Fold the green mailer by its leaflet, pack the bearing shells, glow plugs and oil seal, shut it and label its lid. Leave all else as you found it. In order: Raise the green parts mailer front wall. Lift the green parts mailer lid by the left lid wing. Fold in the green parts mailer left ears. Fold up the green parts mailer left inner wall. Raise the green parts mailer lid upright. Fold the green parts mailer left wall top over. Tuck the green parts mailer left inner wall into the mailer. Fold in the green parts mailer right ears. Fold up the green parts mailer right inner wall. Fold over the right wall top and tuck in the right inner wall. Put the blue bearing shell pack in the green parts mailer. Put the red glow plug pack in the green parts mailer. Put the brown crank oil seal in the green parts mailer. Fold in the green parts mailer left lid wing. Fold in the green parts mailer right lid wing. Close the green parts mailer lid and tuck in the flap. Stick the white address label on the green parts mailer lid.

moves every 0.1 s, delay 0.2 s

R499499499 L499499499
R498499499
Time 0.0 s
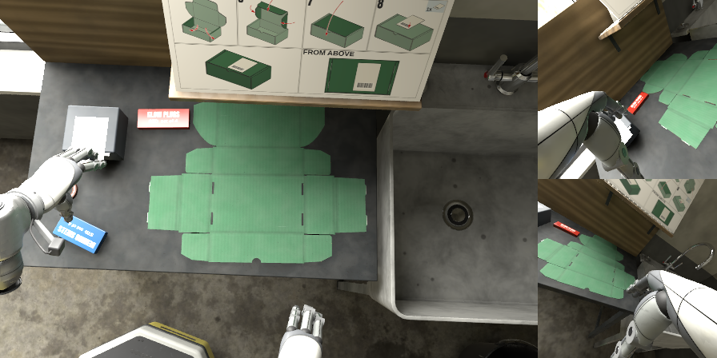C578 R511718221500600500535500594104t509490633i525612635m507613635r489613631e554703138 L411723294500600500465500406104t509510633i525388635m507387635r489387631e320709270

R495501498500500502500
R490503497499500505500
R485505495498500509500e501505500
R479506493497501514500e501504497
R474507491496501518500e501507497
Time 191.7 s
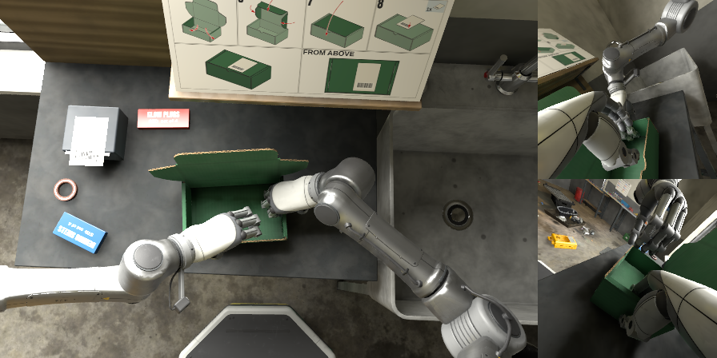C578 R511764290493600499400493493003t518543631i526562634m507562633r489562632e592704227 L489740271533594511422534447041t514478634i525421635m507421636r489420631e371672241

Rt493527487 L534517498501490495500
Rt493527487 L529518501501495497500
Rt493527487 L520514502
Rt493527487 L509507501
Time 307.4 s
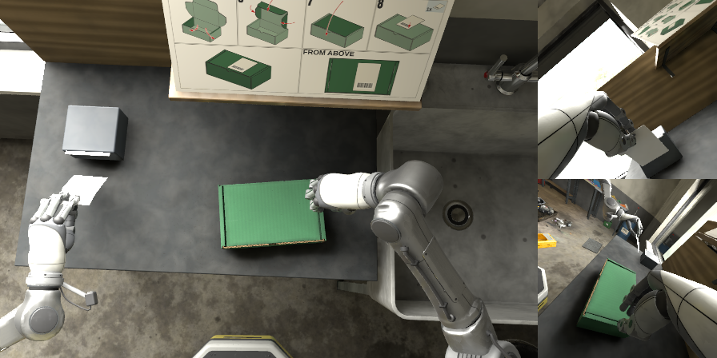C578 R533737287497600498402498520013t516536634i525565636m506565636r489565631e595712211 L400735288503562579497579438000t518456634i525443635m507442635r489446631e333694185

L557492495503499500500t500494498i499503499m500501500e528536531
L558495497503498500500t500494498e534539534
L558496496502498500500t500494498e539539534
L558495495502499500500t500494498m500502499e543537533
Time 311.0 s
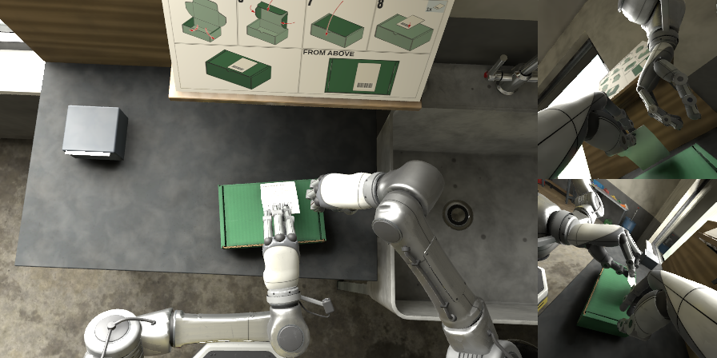C578 R533737287497600498402497520013t516536634i525565636m506565636r489565631e595712211 L509733283492550586508586450000t518456634i525443636m506442636r489446631e427733219

L499516489t498492497e501506493
L500516489t498492497e502507492
L500516491t498492497e502506493
L500516493t498492497
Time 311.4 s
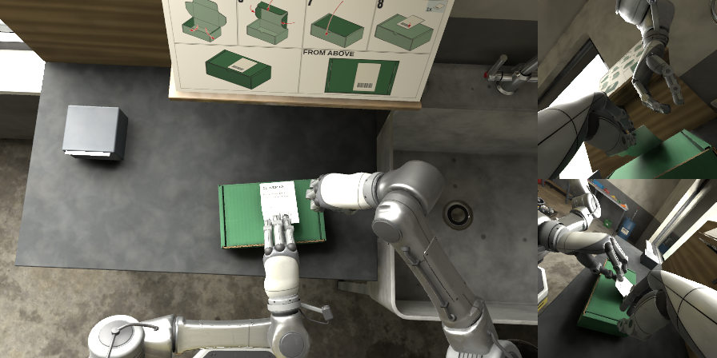C578 R533737287497600498402497520013t516536634i525565636m506565636r489565631e595712211 L509740278491550586508587451000t518456634i525443636m506442636r489446631e428736216

L499513495t498492497
Lt498492497
Lt498492498
L499499499t498492498
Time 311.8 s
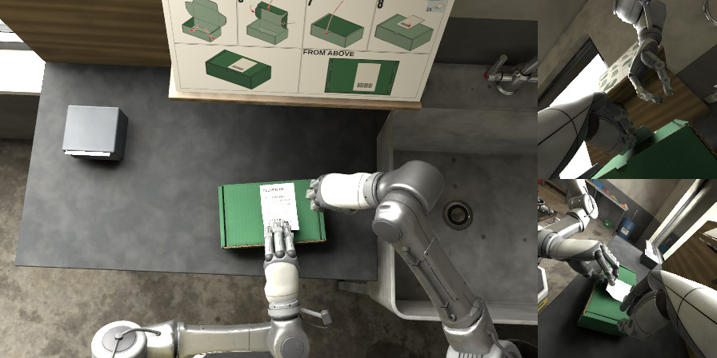C578 R533737287497600498402497520013t516536634i525565636m506565636r489565631e595712211 L509747276491550586508587451000t518456634i525443636m506443636r489446631e428739213

Lt498492498
R493500500 Lt498492497
R481504503 L499499498t498492497
R469507507 L499499497t497492497
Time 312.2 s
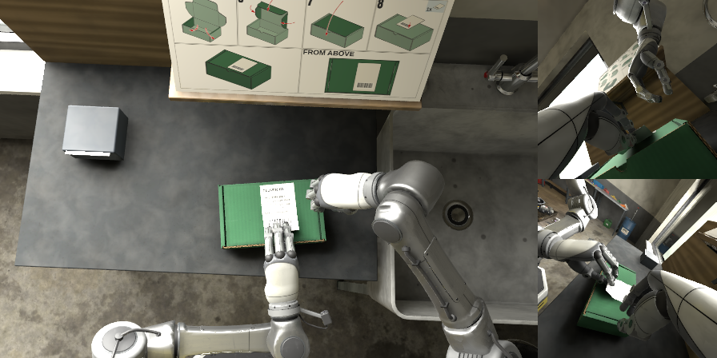C578 R533737287497600498402497520013t516536634i525565636m506565636r489565631e595712211 L509747276491550586508586450000t517456634i526443636m506442636r489446631e428739213

R459509509 L499499497t497492497
R455511509 L499499497t497492497
R457512509 Lt497492497
R467514507 Lt497492497
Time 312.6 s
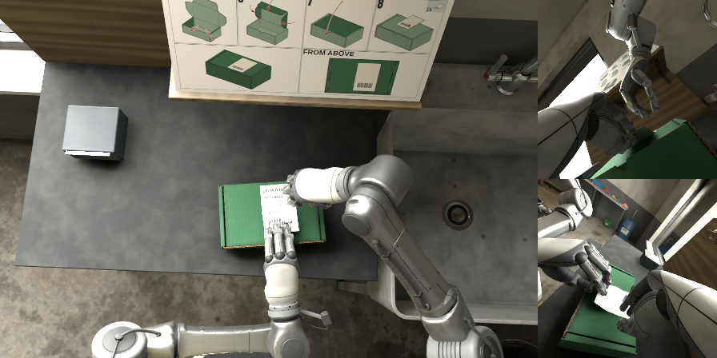C578 R519741291497600497402498520013t516536634i525565636m506565636r489565631e587713216 L509747275491550586508586450000t517456634i526443636m506442636r489446631e428739213

R481516503 Lt497492497
R493516500 Lt497491497
R498510499 Lt497491497
R499505499 Lt497491497
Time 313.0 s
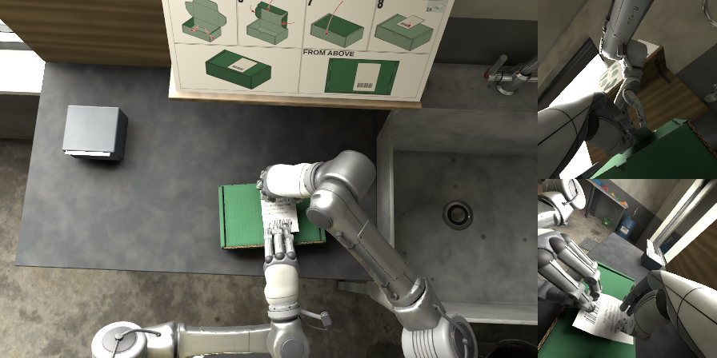C578 R508748294497600497402498520013t516536634i525565636m506565636r489565631e578716220 L509747275491550586508586450000t517456634i526443636m506442636r489446631e428739213

R499507499 Lt497491497
R499508499m500501500 Lt497491497
Lt497492497
Lt497492497
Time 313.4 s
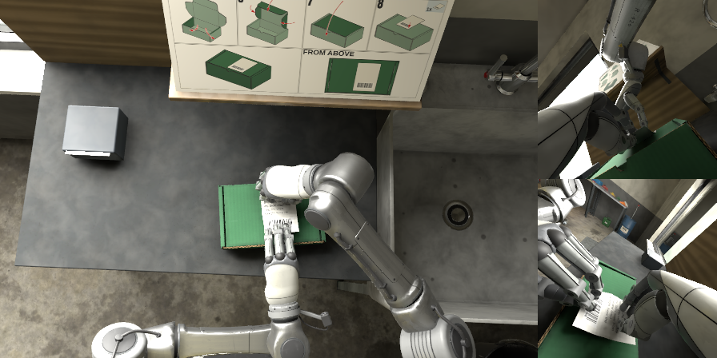C578 R507749294497600498402498520012t516536634i525565636m506564635r489565631e577717220 L509747275491550586508587451000t517456634i526443636m506442636r489446631e428739213

Lt497492497
Lt497492497
Rm500502500 Lt498495498i499502499m500502499
L500497499t500499500i500501500m500501500
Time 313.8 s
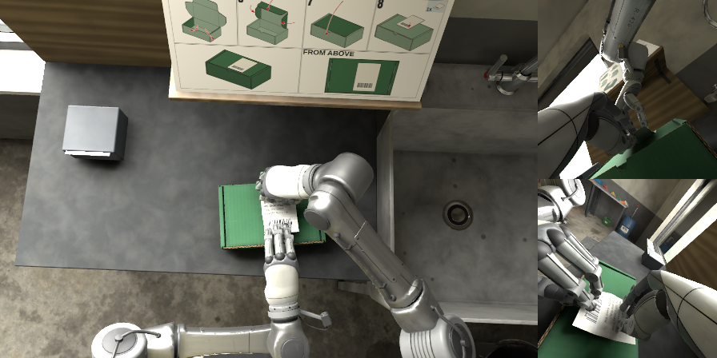C578 R508749294498600498402498520012t516536634i525565636m506565635r489565631e577717220 L509747275491550586508587451000t517456634i526443636m506442636r489446631e428739213

Lt500501500i500499500m500499500r500499500
R499508498t500499500m500501501 L499496499
L499496499t500501500i500498500m500498500r500498500
Li500498500m500498500r500498500
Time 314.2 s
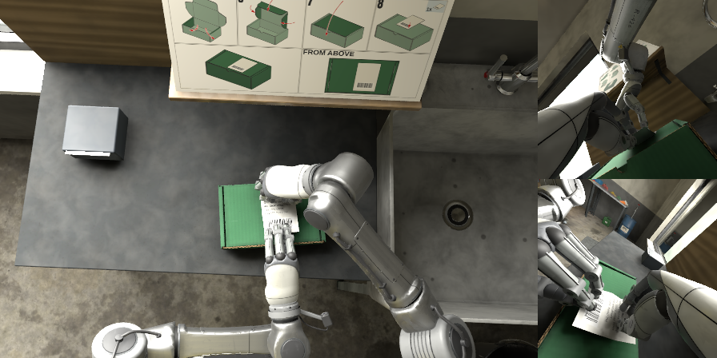C578 R508749294498600498402498520013t516536634i525565636m506566635r489565631e577717220 L509746275491550586508586450000t517458634i525443636m506442636r489446631e428739213

R500508499 L500497496t499504500i500495500m500495500r500495500
L500497492t499509500i500491500m500493500r500491500
Rt500499501 L500497487t499509499r500490500
L500496480t499507499i500495500r500492500
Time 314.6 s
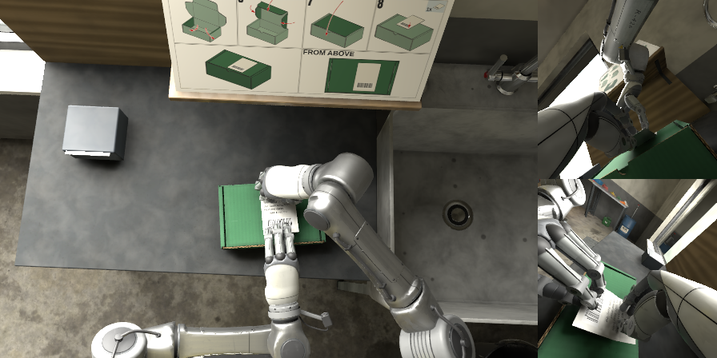C578 R507749294497600498402498520013t516536634i525565636m506565635r489565631e577717220 L509746275491550586508586450006t516461635i525439636m506438636r489442631e428739213

Rt500502500i500498500m500501501 L500494475t499504498e500504495
Rt500505499i500496499m500499500 L498492471m500499499e498507492
Rt500502499i500498499 L492489469e494513484
Rt499498501i500501500 L483487471t500500499i499501500e487519476
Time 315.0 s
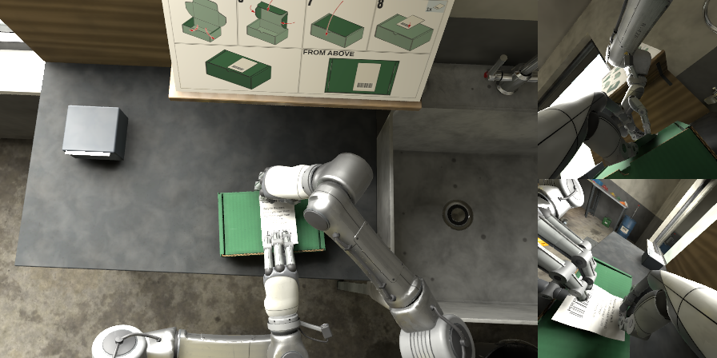C578 R507749294497600498402497520006t517541633i525562635m506564635r489565631e577717220 L509744268491550586508587451020t515470634i525433636m506433636r489433631e428741211

Rt499494502i500504501m500501501 L474487478t500499500e479517477
Rt499495501i500503501 L467486485t500498501e471510487
L464486490t500497501e468503495
L465487492e469505490
